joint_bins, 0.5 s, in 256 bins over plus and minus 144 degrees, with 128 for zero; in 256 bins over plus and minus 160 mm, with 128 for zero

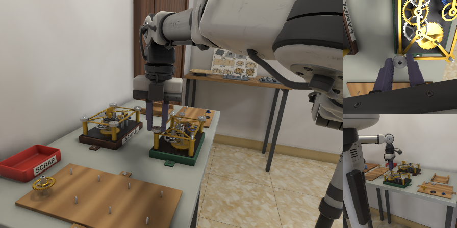R joints -70 110 81 121 69 87 -154, 638 40 87, 0 0 -100, -98 -21 0, 24. Torso joints 526. Base. Camera 470 513 294, 25 -91 -33, -96 -29 6

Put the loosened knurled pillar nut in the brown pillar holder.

128 129 127 127 127 129 128 45 128 128 128 128
